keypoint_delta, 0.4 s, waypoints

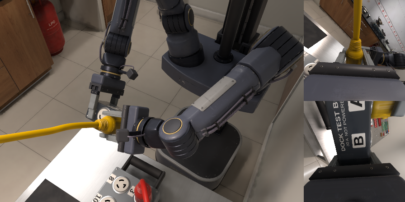R -159 631 474, -23 65 -73, -50 -72 -48, 75. L -120 547 381, -78 43 45, 12 -60 79, 47. Camera 821, 0 76 64, 100 0 0

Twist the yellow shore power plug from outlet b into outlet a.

R503497501493494497499509508 L515492486509480527498517483
